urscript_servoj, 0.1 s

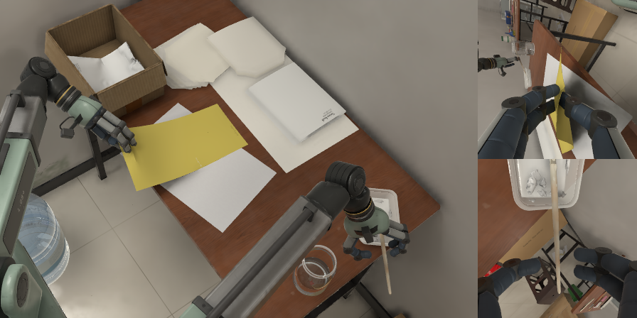R joints -12 91 238 -34 -83 51, 753 -162 89, 24 -51 -82, 72 -47 50, 38, tips 0 -28 130, 12 27 130, -12 27 130. L joints 53 83 89 56 -110 -108, 449 379 102, 38 -79 -48, -24 42 -88, 0, tips 0 8 147, 12 -5 147, -12 -5 148. Torso joints 503. Camera 168 -281 1155, 38 39 -84, 79 -61 8
servoj([-0.2033, 1.5817, 0.238, -0.5871, -1.4486, 0.8972]) # right
rq_move(179) # right
set_thumb([0.000, -0.028, 0.130]) # right
set_index([0.012, 0.027, 0.130]) # right
set_middle([-0.012, 0.027, 0.130]) # right
servoj([0.9208, 1.4455, 0.089, 0.9811, -1.9133, -1.8905]) # left
rq_move(255) # left
set_thumb([0.000, 0.008, 0.147]) # left
set_index([0.012, -0.005, 0.147]) # left
set_middle([-0.012, -0.005, 0.148]) # left
set_torso([0.503])

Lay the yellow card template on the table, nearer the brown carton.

rq_move(178) # right
servoj([0.9193, 1.4503, 0.089, 0.9916, -1.9155, -1.8860]) # left
rq_move(254) # left
set_thumb([0.000, 0.000, 0.143]) # left
set_index([0.012, 0.001, 0.144]) # left
set_middle([-0.012, 0.003, 0.144]) # left
